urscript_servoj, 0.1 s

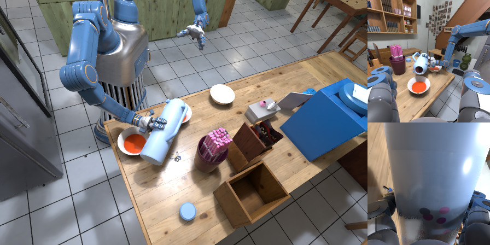R joints 68 73 13 103 -61 -78 -16, 467 -415 148, 100 -6 0, -1 -10 99, 103, tips 0 -60 117, 13 66 117, -17 66 117. L joints 28 49 14 104 54 70 -52, 447 65 358, -4 -100 -7, -99 3 11, 115, tips 0 72 116, 15 -71 117, -15 -71 117. Torso joints 304. Camera 604 -888 954, -5 57 -82, 95 29 14
servoj([1.1840, 1.2713, 0.2334, 1.7946, -1.0692, -1.3575, -0.2800]) # right
rq_move(26) # right
set_thumb([0.000, -0.060, 0.117]) # right
set_index([0.013, 0.066, 0.117]) # right
set_middle([-0.017, 0.066, 0.117]) # right
servoj([0.4942, 0.8552, 0.2398, 1.8223, 0.9447, 1.2271, -0.8993]) # left
rq_move(0) # left
set_thumb([0.000, 0.072, 0.116]) # left
set_index([0.015, -0.071, 0.117]) # left
set_middle([-0.015, -0.071, 0.117]) # left
set_torso([0.304])

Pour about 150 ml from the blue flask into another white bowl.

servoj([1.1843, 1.2689, 0.2336, 1.7991, -1.0705, -1.3633, -0.2874]) # right
rq_move(59) # right
set_thumb([0.000, -0.029, 0.116]) # right
set_index([0.014, 0.049, 0.120]) # right
set_middle([-0.013, 0.051, 0.120]) # right
servoj([0.4960, 0.8542, 0.2396, 1.8240, 0.9442, 1.2282, -0.9012]) # left
